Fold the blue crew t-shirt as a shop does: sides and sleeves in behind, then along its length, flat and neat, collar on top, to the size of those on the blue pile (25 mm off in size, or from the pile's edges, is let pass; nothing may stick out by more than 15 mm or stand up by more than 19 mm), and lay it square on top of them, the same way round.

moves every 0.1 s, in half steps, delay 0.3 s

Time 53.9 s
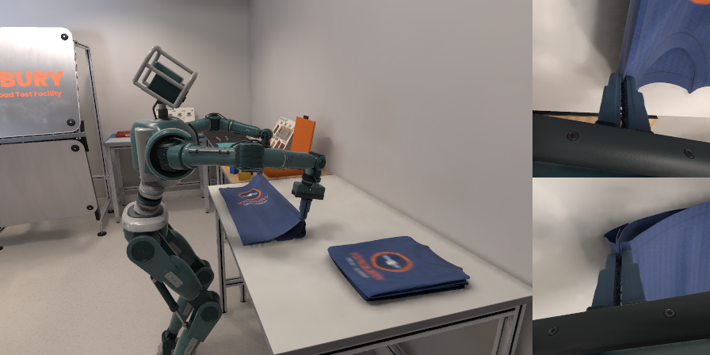C516 R533626541481598494406480473004e486557498 L489626692481598494406480473004e427557708

R524526505499500503500 L523526508500500504500
R524526505499500503500 L522526506499500503500
R522526506498500504500 L522524506499500503500
R523526508499500505500 L522526506499500505500
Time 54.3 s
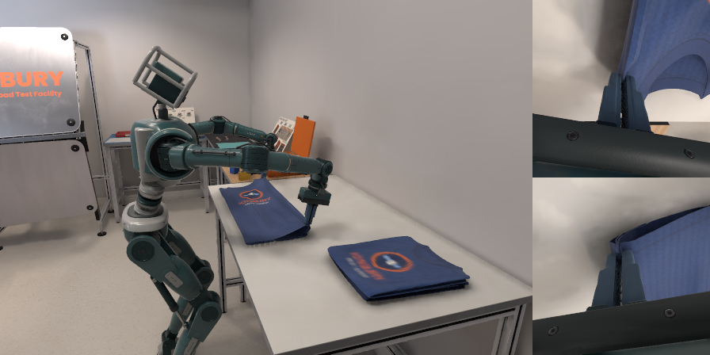C516 R538632543478597493407477473004e490561505 L494632693478597493406477473004e434561703

R523528508 L522526506
R519526505499500503500 L520524507500500504500
R513514502 L512514505
hold
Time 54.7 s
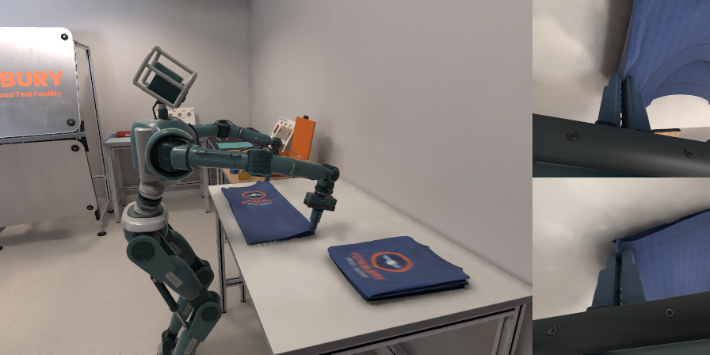C516 R543637544474596493407473473004e492564512 L498637694475596492407474474004e439564699

hold
hold
R500500500498500501500
hold
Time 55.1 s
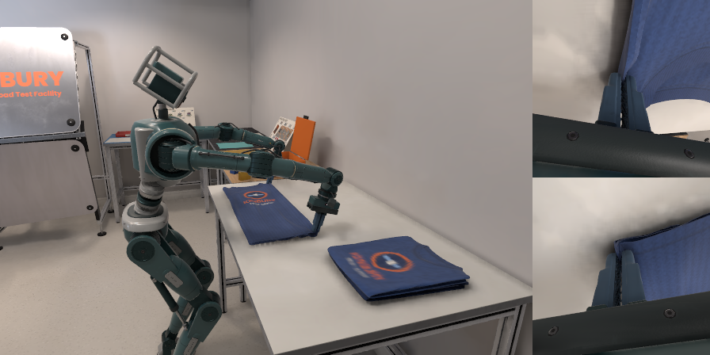C516 R545640545474596492408473473004e493567518 L501639695473596492408472474004e443568695

hold
hold
R500500500500500500540 L500500500500500500540
R500500500500500500540 L500500500500500500540
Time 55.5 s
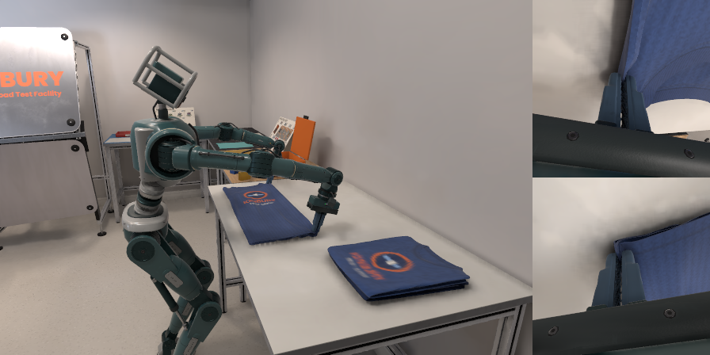C516 R545640545473596492408472474004e493567518 L501639695474596492408472474004e443567695

R500500500500500500540 L500500500500500500540
R500500500500500500540 L500500500500500500540
R500500500500500500536 L500500500500500500533
hold
